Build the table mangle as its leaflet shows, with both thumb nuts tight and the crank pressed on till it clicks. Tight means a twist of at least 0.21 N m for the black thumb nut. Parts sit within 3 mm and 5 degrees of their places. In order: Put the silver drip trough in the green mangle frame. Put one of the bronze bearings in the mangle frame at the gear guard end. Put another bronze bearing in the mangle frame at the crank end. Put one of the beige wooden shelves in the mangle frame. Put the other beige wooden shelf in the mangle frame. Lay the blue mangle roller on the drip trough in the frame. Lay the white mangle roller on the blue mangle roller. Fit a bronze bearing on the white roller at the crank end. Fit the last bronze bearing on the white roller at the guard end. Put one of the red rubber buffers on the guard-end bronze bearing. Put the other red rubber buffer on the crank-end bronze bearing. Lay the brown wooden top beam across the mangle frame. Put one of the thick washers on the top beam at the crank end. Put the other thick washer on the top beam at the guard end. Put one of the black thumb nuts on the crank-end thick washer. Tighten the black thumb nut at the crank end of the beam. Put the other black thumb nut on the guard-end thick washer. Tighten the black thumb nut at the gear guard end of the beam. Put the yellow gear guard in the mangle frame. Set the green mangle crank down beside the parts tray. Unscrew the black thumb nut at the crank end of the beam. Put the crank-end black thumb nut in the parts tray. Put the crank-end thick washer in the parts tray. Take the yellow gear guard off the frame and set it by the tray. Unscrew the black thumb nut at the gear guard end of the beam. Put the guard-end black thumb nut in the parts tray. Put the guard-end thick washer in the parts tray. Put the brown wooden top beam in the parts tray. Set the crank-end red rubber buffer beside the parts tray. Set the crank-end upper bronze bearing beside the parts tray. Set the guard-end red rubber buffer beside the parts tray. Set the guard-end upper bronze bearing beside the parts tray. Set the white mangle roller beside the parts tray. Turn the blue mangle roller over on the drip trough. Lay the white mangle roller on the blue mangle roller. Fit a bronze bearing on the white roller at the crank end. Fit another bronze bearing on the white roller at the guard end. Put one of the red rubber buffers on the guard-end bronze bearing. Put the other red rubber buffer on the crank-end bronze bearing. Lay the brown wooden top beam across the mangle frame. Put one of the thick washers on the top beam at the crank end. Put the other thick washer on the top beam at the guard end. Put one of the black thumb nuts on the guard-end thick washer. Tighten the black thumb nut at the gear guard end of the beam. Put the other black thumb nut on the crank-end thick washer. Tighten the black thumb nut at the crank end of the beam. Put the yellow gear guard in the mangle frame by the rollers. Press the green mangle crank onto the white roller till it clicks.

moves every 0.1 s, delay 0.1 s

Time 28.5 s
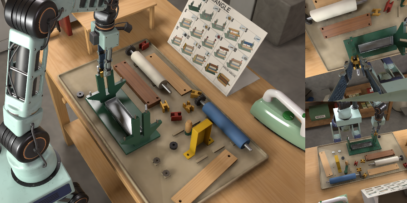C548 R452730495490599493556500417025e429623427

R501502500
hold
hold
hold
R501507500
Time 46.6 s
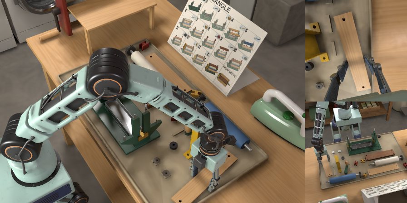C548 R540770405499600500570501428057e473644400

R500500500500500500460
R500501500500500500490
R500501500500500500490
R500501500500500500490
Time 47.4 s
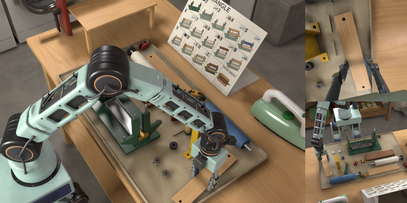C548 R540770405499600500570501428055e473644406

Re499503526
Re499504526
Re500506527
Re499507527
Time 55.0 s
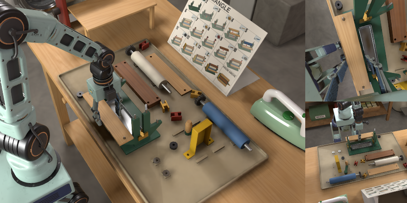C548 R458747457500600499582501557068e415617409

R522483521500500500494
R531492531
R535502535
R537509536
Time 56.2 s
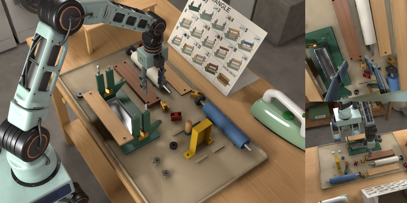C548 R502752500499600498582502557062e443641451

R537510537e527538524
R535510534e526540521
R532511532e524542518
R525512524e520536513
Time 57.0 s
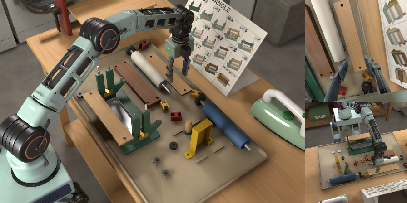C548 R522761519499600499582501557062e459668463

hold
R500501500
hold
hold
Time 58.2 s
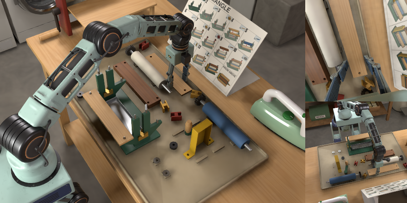C548 R522769519500600499582501557062e460671464

R500501500
R500501500500500500460
R500501500500500500460
R500500500500500500460
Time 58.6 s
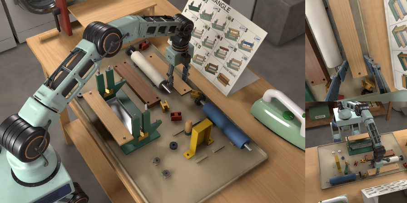C548 R522770519500600499582501557055e460671464

R500500500500500500460
R500500500500500500490
R500500500500500500490
R500499500500500500490
R500494500
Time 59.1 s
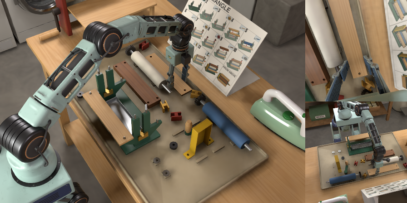C548 R522770519500600499582501557055e460671464

R500487500
R499476499
R498468497
R494462489
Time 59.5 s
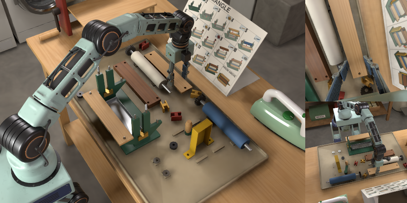C548 R522762519500600499582500557055e459666463

R491459481
R486464470
R482474462500500501500
R479483457e477460474
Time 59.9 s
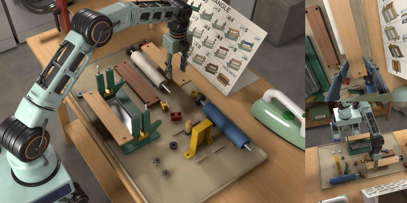C548 R516746507500600500582500557055e452648454

R478487454e477464474
R478490454
R479490454
R478490454
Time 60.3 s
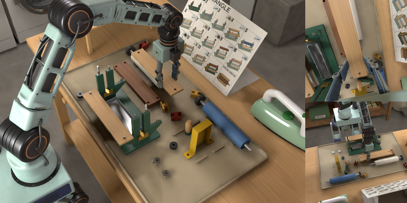C548 R507741487500600500582500557055e442633441

R478490454
R479491455
R481493459500501501500
R485502471
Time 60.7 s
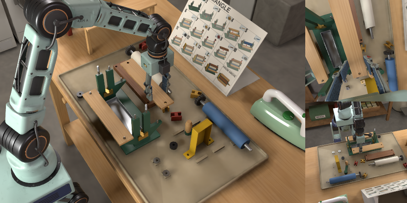C548 R499737470500600500582500557055e432624427

R490512483
R494515492
R496512497
R497507499
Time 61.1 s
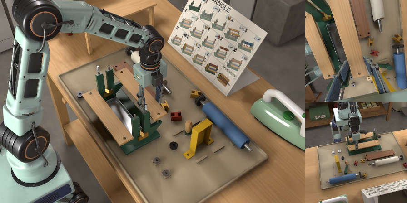C548 R494742463499600500582501557055e432623426

R499504500
hold
R500501500
hold
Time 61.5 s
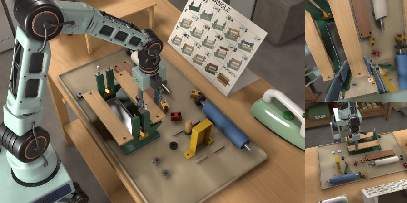C548 R494744463499600500582501557055e432623426

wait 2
R500500500
R500503500
R500505500
R500505500
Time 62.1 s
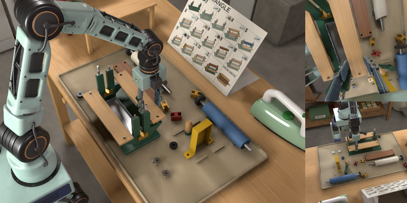C548 R494745463499600500582501557055e433624426

R500505500
R500506500
R500506500
R500505500
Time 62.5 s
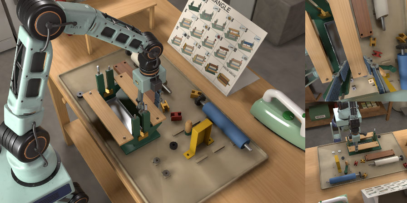C548 R494747463499600500582501557055e434624428

R500505500
R500505500
R500505500
R500504500
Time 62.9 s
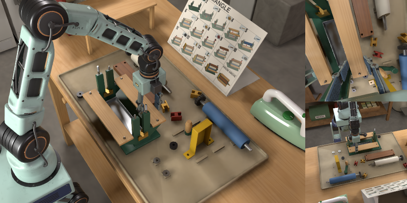C548 R494750463499600500582501557055e435625428

hold
hold
R500500500
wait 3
R500500500500500500515
R500500500500500500513
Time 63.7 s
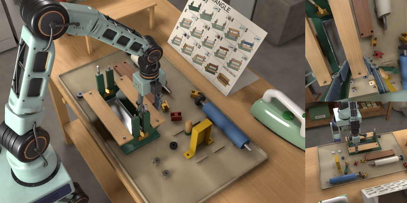C548 R494750463500600500582501557055e435625429

hold
hold
R500497500
R500489500
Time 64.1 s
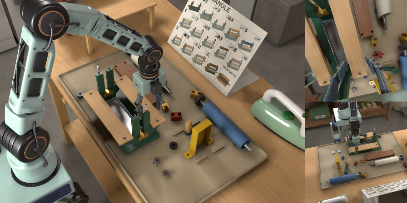C548 R494749463499600500582501557068e434625428

R503478500
R511466500
R521465500500500501489
R536476501
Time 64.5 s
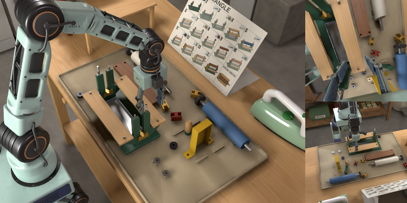C548 R499737463500600500582500557067e433623425

R547490501499500500500
R552502501
R552508500
R552511500
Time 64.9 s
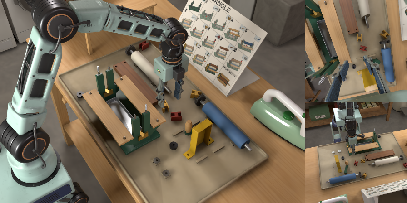C548 R520736464499600499582502557057e446631432

R552511501
R551511501
R551511501
R551511501e538540508
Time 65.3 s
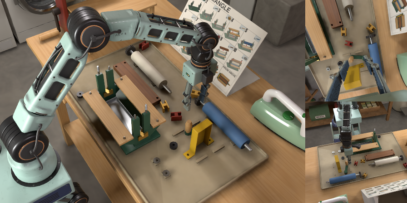C548 R539740464498600499582502557057e464645436

R549513501e537543506
R543518501
R533520500
R520521500
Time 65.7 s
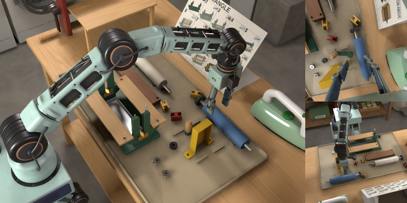C548 R560747464498600499582502557057e479664437

R510517501
R504511501
R501506500
R500504500
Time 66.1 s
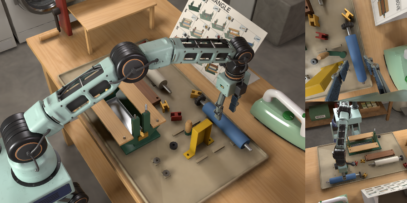C548 R563753464499600499582501557057e481669437

hold
R500501500
hold
R500500500
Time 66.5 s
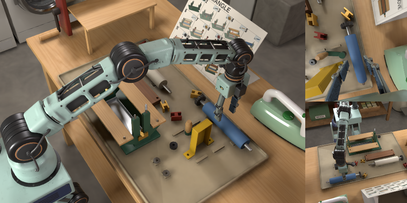C548 R563753464499600500582501557057e481668437

hold
R501501499500500500507
R503504496
R504510493
R505518491
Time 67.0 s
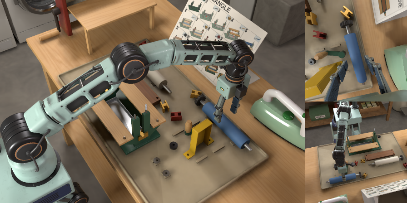C548 R564756462499600499582501557064e482670436

R505522493500501500500
R503520496
R500515500
R500509500
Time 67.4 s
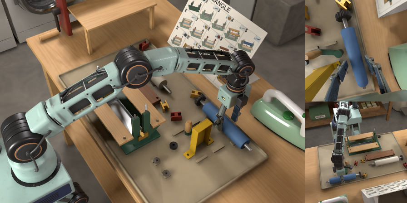C548 R565764461499600500583501556064e484673436

R500505500
R500503500
R500502500
hold
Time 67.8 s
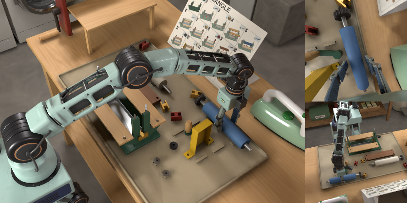C548 R565765461499600500583501556064e484674436

R500500500500500500460
R500500500500500500460
R500500500500500500460
R500500500500500500460
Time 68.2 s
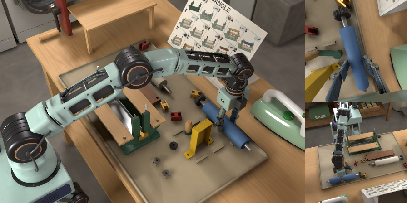C548 R565765461499600500583501556048e484674436

R500500500500500500490
R500500500500500500490
R500498500500500500490
R500492500
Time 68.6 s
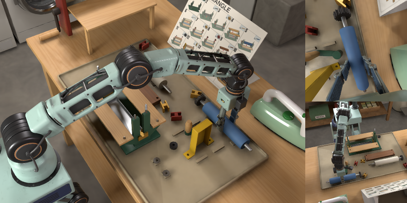C548 R565765461499600499583501556047e484674436

R500484500500502500500
R500474500500506500500
R500466500500510500500
R500463500501514499500
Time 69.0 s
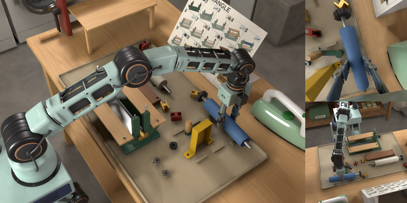C548 R565757461499600499587501549047e483671436

R499463500501517500500
R498463500500518500500
R496464500500518500500
R492464501501518500500
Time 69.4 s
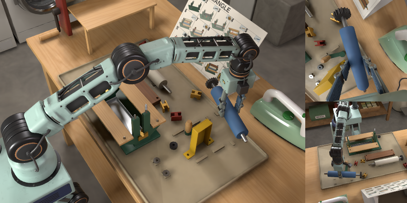C548 R564741461499600500598501520047e481666435

R488465501501518500500
R485467501500518500500
R481470502500518500500e481477506
R477472502500518500500
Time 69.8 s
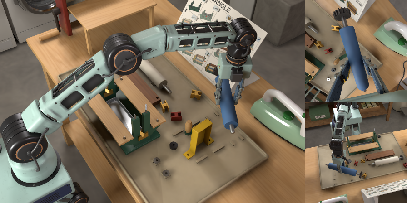C548 R559729462499600500600501496047e474657436

R474474502500518500500
R473476502500518500500
R472479502501518500500
R471480502501517501500
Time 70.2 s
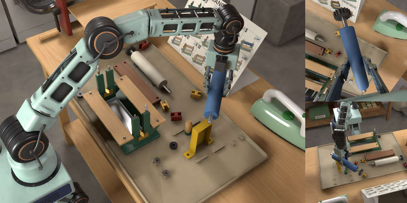C548 R547720463500600500595500468047e463645437

R470479502500517501500
R470479502500518501500
R470480503500518500500
R470480502500518500500
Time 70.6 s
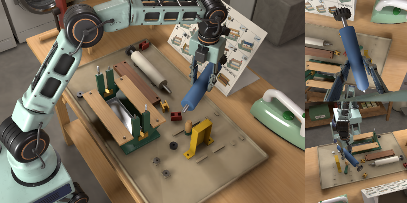C548 R534712464500600500582500443047e451636437

R471479502500518500500
R471479503501518501500
R471480503501518501500
R470480503500518500500
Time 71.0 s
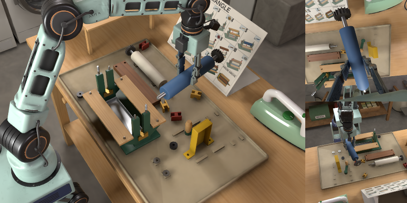C548 R522705465500600501564501423047e440629434

R470479502500518500500
R470480503500517501500
R471480502500517501500
R471480503500518500500
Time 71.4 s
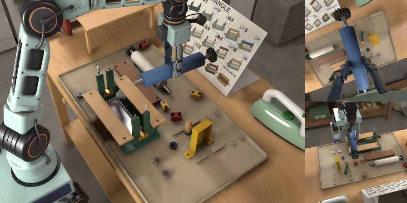C548 R509697466500600500540500409047e430623429

R470480502500518500500
R471480502501518501500
R472480503501518501500
R471480503500518500500
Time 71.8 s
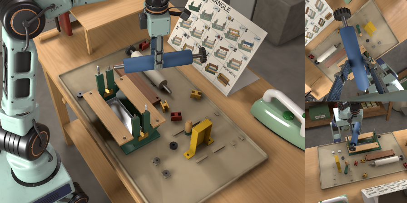C548 R497689467500600500513500401047e422620421

R470480503500518500500
R470480503501518500500
R470481502501518501500
R470483502500518501500
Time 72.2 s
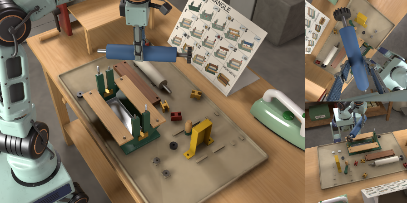C548 R484682469500600500485500401047e416617412

R470488503500518501500
R469498503500518501500
R474510502500518500500
R482521502500518500500
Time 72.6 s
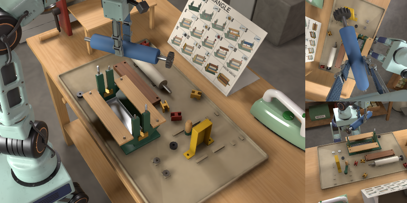C548 R471682470500600500459500409047e413616404

R491528501500518501500
R496531500500518501500
R499531499500518500500
R500530499500518500500
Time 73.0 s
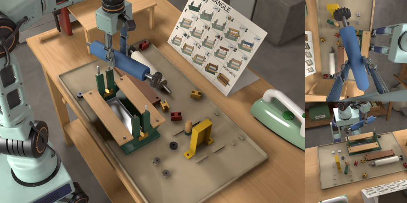C548 R469696470499600500435499424047e413616403

R500529500500517500500
R500526500500515500500
R499518500500511499500
R499507499500506499500
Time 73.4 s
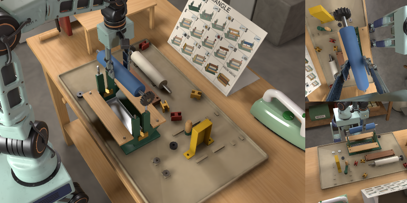C548 R469708470499600500420499440047e413616405

hold
R500497500
hold
R500500500
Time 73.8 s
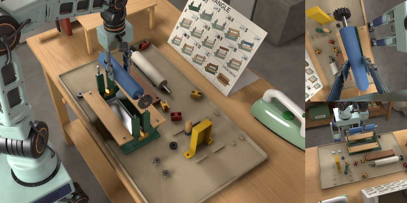C548 R469708470500600500419500441047e413616405

R500505499500501500500
R500508499500502500500
R500505499
R499502499
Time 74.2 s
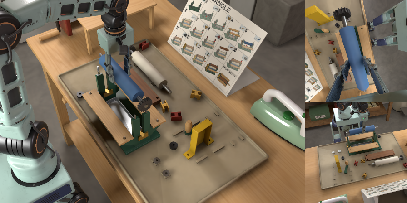C548 R469712470500600500418500443047e413616406

R500500500
R500499500
hold
hold
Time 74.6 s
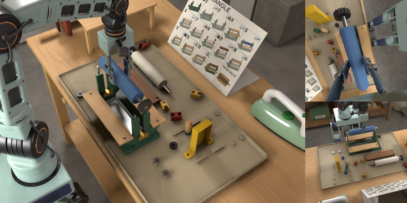C548 R469713470500600500418500443047e414616406

hold
R500504500
R500512500
R499521499
R499526499
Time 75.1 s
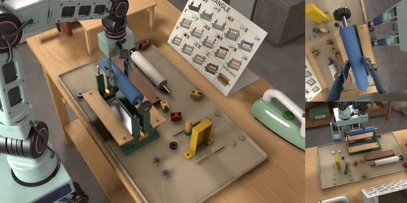C548 R469718470499600500418500443047e414617408

R499525499
R500521500499501500500
R500519499
R500520500e500502515
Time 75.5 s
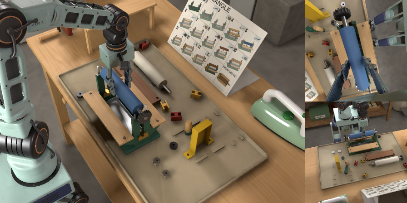C548 R469728470499600500417499444047e415617414

R500523500e500503518
R500527500
R500530499
R500528500
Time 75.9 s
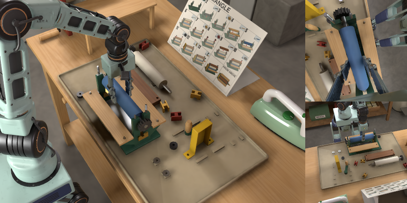C548 R469741470499600499417499444047e416619423

R500523500
R500517500
R500510499500500499500
R500505499
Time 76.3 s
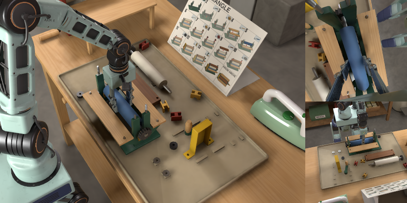C548 R469751470499600499417499444047e418622430

hold
R499499500
hold
R500498500
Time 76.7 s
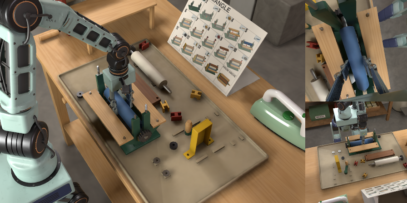C548 R469753470500600499417500444047e418622430

hold
hold
R500500500500500500515
hold
R500498500
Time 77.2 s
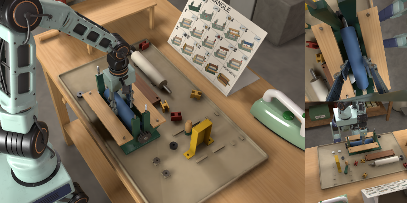C548 R469753470500600500417500444055e419622431

R500490499500500500493
R500479501
R502467507
R504463515500500500508
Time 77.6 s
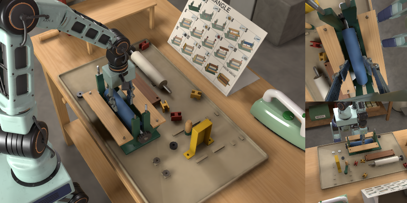C548 R469744471500600500417500444049e417620425

R509472529
R513486541
R515502548499500501500
R515510549
